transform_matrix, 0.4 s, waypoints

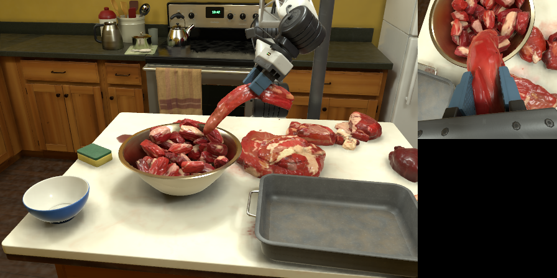R 478 402 258, 64 -23 -73, -34 -94 0, 34. Camera 1123 1128 565, -51 -74 -43, -82 57 -1
matrix: 0.687 -0.336 0.645 0.478 -0.244 -0.942 -0.231 0.402 0.685 0.001 -0.729 0.258; gripper: 0.034

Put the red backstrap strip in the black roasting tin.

matrix: 0.684 -0.346 0.642 0.485 -0.250 -0.938 -0.239 0.509 0.686 0.003 -0.728 0.259; gripper: 0.029
